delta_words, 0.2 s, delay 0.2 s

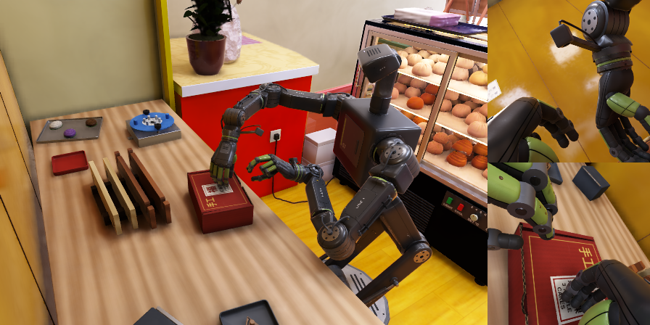R -38 720 1052, 1 100 4, -33 4 -94, 36, tips 15 21 124, 21 72 126, 4 72 125, -13 72 122, -27 74 109. L 49 661 1004, -90 35 -27, 34 94 6, 26, tips 15 -26 124, 24 -67 125, 6 -67 125, -10 -40 66, -21 -39 59. Base. Camera 820, 1 52 85, 100 -3 0

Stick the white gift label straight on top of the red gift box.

R down 2 tipaway 0 close 1t500500500i500500500m500500500r500500500l500500500 L right 0 open 1t500500500i500500500m500500500l500500500 B500500500
